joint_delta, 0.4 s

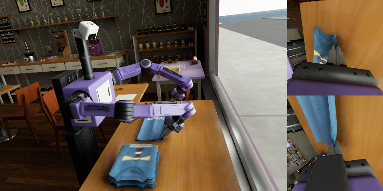R joints 93 15 68 57 -2 -133 -2, 492 -113 835, -64 0 -77, 77 0 -64, 4. L joints 104 33 45 62 -1 -130 -27, 492 319 834, -64 0 -77, 77 0 -64, 4. Torso joints 664. Base. Camera 643 -1049 1444, -23 91 -35, 97 20 -11

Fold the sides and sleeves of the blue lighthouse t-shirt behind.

R486457490411526461486496 L469459499417529469487496 B500500500
